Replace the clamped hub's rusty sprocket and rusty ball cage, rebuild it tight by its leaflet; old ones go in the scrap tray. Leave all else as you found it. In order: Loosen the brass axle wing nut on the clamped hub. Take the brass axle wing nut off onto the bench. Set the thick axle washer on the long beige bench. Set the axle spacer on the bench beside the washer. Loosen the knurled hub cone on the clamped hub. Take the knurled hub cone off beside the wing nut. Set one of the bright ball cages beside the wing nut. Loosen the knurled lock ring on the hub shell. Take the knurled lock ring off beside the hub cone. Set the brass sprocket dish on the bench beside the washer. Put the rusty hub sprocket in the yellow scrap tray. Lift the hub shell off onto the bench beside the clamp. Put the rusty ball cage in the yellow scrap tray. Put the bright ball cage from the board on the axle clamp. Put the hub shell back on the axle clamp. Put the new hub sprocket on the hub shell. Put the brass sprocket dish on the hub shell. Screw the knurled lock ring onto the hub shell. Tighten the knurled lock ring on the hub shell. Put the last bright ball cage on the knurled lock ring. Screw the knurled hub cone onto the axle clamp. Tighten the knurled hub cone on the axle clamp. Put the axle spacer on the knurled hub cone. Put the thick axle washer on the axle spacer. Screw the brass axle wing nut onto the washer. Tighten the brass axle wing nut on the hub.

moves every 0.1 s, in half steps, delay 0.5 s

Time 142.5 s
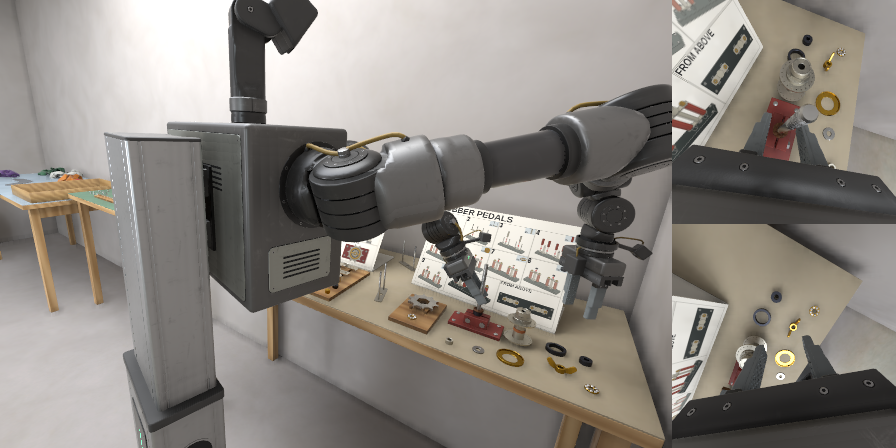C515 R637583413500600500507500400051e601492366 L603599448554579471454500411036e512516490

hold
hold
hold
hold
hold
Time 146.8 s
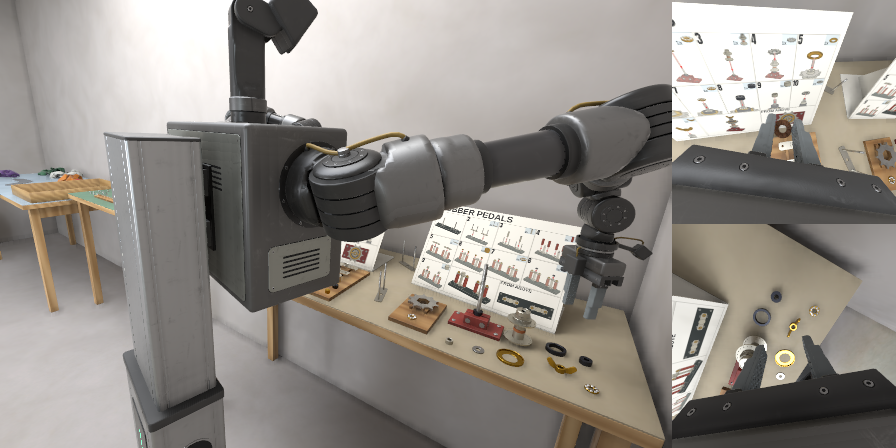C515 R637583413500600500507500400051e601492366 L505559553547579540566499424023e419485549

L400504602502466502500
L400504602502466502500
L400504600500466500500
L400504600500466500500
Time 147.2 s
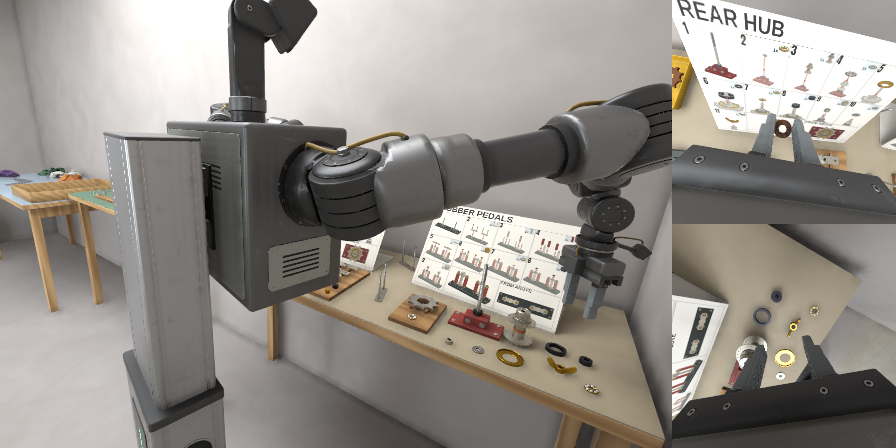C515 R637583413500600500507500400051e601492366 L484560573536579550582499443023e401491548

L400504600502466500500
L400504602502464500500e482510495
L402504600502464500500
L404506599502464500500
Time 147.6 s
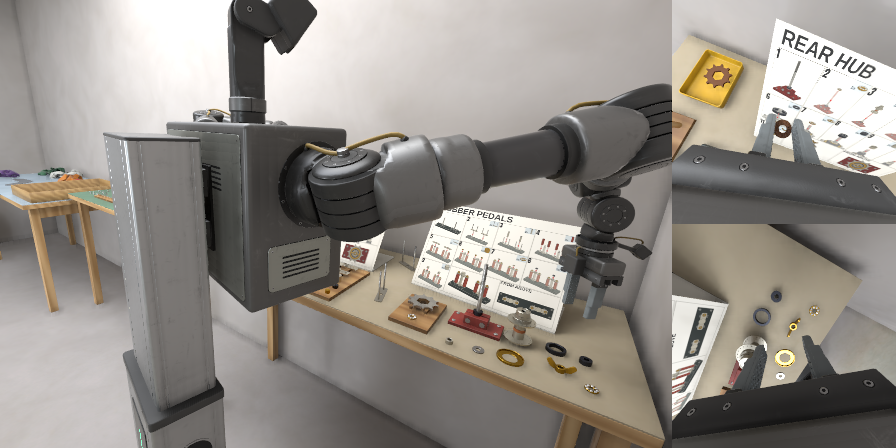C515 R637583413500600500507500400051e601492366 L466561591524579556592500461023e391496546

L409528589502464500500
L424550576502462500500
L450576550502464502500
L474590528502468502500e544536522
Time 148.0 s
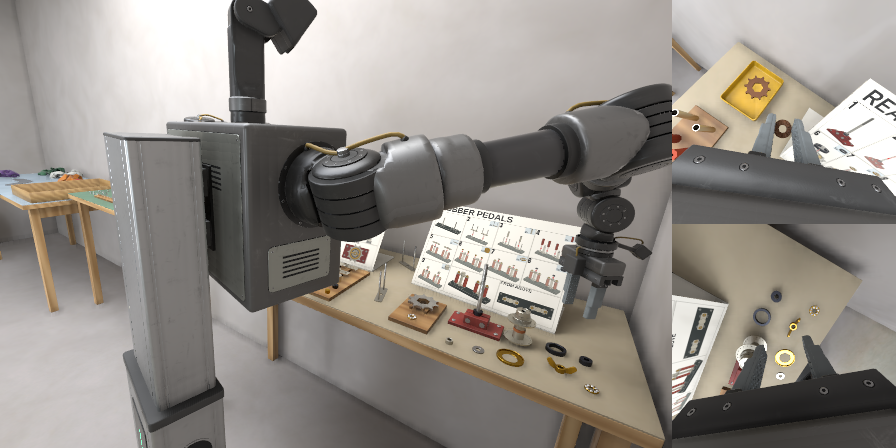C515 R636583413500600500507500400051e601492366 L446562612510579560599499484023e384501544

L491598509502472500500
L498600500500474500500
L500598498500476500500
L498596498500478500500
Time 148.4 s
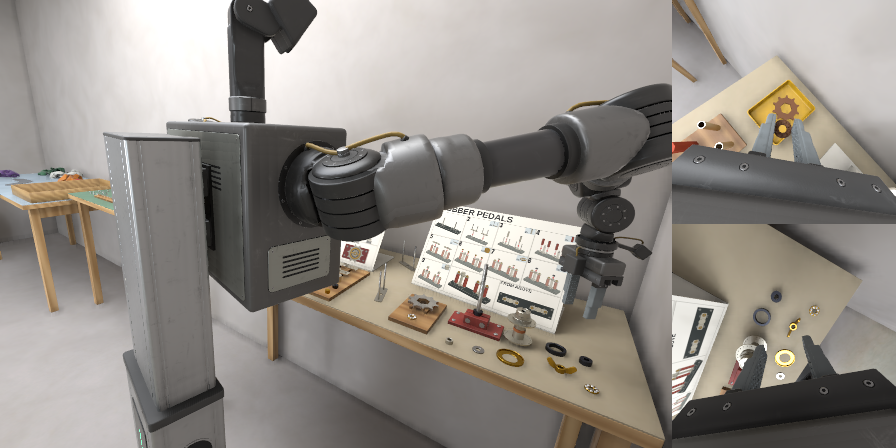C515 R636583413500600500507500400051e601492366 L428569628495579561600499510023e386503545

L498582498500480500500
L500564498500484500500
L500534498
L500512498
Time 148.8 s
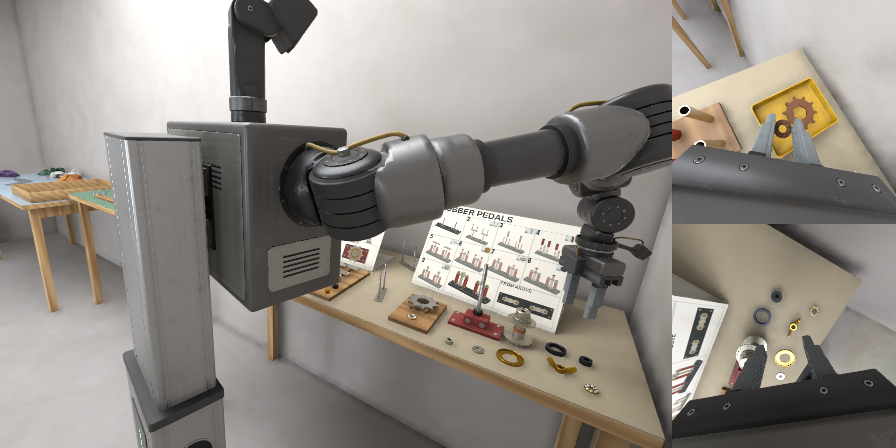C515 R637583413500600500507500400051e601492366 L425592630481579558595500531023e398512550

hold
L500498498
hold
hold
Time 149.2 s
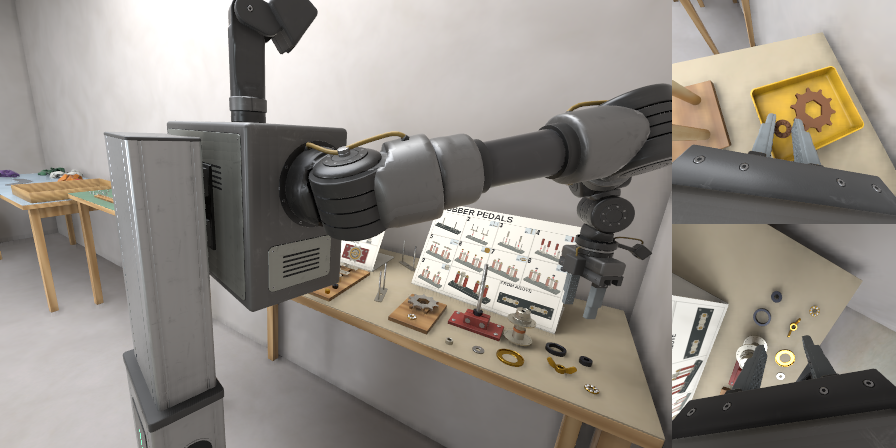C515 R637583413500600500507500400051e601492366 L425605630474579556591500541023e405518552

hold
hold
L499498512500496500500
L500498522500494500500
